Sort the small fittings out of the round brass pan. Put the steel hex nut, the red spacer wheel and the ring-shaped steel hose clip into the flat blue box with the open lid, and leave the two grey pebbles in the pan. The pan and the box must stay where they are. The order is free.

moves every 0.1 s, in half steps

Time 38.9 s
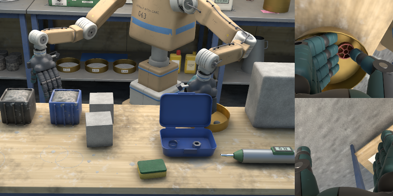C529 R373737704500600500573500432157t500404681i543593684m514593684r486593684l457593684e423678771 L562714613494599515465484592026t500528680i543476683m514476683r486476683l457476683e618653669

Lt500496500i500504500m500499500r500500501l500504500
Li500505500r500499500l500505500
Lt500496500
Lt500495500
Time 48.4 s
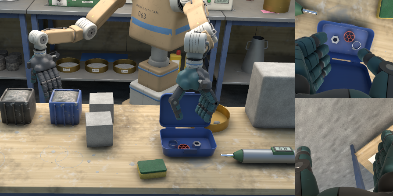C529 R373737704500600500573500432157t500404681i543593684m514593684r486593684l457593684e423679771 L548681557502599483403498475073t500550681i543451683m514451683r486451683l457451683e568638647

L506418498493480503500t500521500i500482500m500482500r500482500l500481500
L506432498493480503500t500521500i500482500m500482500r500482500l500481500
L504440500494486502500t500521500i500482500m500482500r500482500l500482500
L503454503496492502500t500521500i500482500m500482500r500482500l500481500
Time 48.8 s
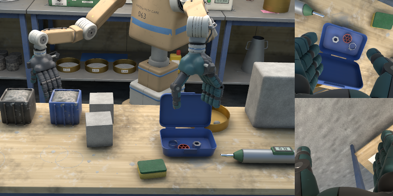C529 R373737704500600500574500432157t500404681i543593684m514593684r486593684l457593684e423679771 L549668555502598480407495464112t500569681i543431684m514431684r486431684l457431684e567630646

L501466506t500519499i500487500m500487500r500487500l500481499
L499482509t500520500i500484500m500484500r500484500l500486501
Lt500516499i500491501m500491501r500491501l500492501
L501496508i500494500m500494500r500494500l500494500
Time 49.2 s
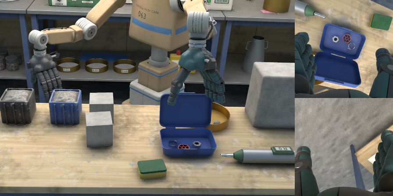C529 R373737704500600500574500432157t500404681i543593684m514593684r486593684l457593684e423679771 L549664555502598479407494463156t500594681i543411684m514411684r486411684l457411684e566627646

Li500495499m500495499r500495499l500495499
hold
hold
hold
L499498509i500499500m500499500r500499500l500499500
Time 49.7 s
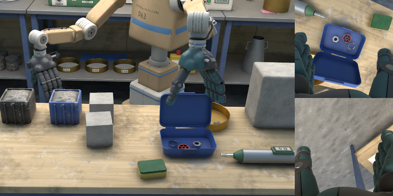C529 R373737704500600500574500432157t500404681i543593684m514593684r486593684l457593684e423679771 L549664555503598479407494463157t500597680i543407683m514407683r486407683l457407683e566627646

hold
hold
hold
hold
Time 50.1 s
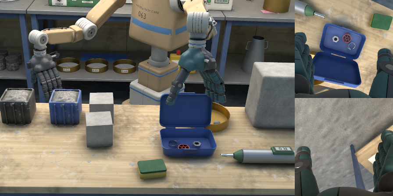C529 R373737704500600500573500432157t500404681i543593684m514593684r486593684l457593684e423679771 L549664555503598479407494463157t500597680i543407683m514407683r486407683l457407683e566628646

hold
hold
hold
hold
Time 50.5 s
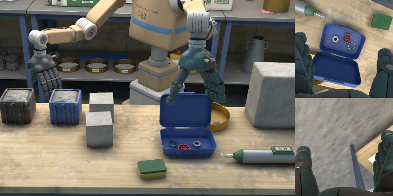C529 R373737704500600500573500432157t500404681i543593684m514593684r486593684l457593684e423679771 L549664555503598479407494463157t500597680i543407683m514407683r486407683l457407683e566628646

hold
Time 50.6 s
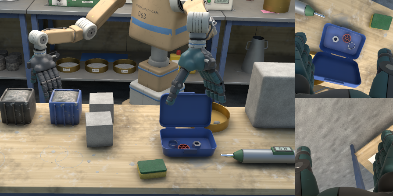C529 R373737704500600500573500432157t500404681i543593684m514593684r486593684l457593684e423679771 L549664555503598479407494463157t500597680i543407683m514407683r486407683l457407683e566628646

hold
hold
hold
hold
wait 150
done
